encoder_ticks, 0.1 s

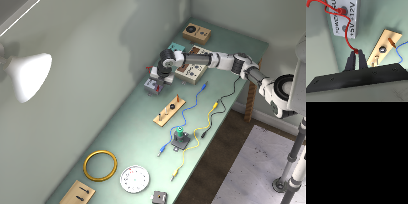R joints 52 70 -69 91 67 -94 114, 844 -72 103, 26 11 -96, -96 -12 -27, 11. Torso joints 614. Base. Camera 288 1021 1669, 28 -52 -81, -93 -35 -10
2637,2847,1265,3085,2808,977,3341,11,614,0,0,2048

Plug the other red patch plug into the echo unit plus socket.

2701,2870,1212,3179,2747,958,3299,0,614,0,0,2048
